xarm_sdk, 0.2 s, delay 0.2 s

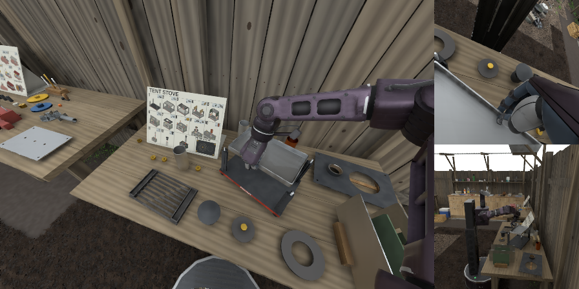R 445 -82 904, 27 -21 -94, -75 56 -34, 0, tips 12 34 104, 20 43 104, 5 45 105, -9 36 47, -18 35 43. Base. Head 8 46. Camera 132 9 1307, 69 9 -72, 13 -99 0
arm.set_servo_cartesian([444.5, -82.4, 903.5, -159.9, -0.3, -126.6])
arm.set_gripper_position(0)
arm.move_thumb(12.5, 33.7, 104.1)
arm.move_index(19.7, 43.4, 104.5)
arm.move_middle(5.0, 45.2, 104.6)
arm.move_ring(-8.7, 35.8, 47.1)
arm.move_little(-18.4, 34.9, 42.7)
base.move(0.0, 0.0, 0.0)
head.move(7.5, 45.7)

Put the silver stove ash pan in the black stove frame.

arm.set_servo_cartesian([444.5, -82.6, 879.5, -158.9, 0.1, -127.1])
arm.move_thumb(18.9, 72.7, 77.2)
arm.move_index(14.4, 23.8, 92.8)
arm.move_middle(3.4, 25.5, 92.4)
arm.move_ring(-9.0, 35.2, 47.0)
arm.move_little(-18.0, 34.4, 43.0)
base.move(0.1, 0.1, 0.0)
